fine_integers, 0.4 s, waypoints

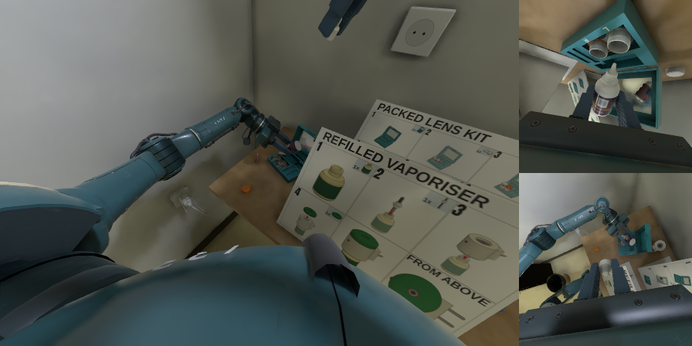R 460 16 455, 22 41 -88, 84 -55 -5, 20. L 601 64 86, 0 -83 -56, 100 -1 1, 35. Base. Head 17 49. Camera 104 23 506, 63 19 -75, 29 -96 0
45999,1560,45460,-24842,-13228,-5805,2033,60079,6388,8606,16486,16147,-8593,3527,0,0,0,2969,8536

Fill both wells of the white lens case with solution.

45991,1558,45464,-24852,-13209,-5805,1779,60074,6462,7519,16518,16125,-8587,3263,-17,11,-2,2959,8533
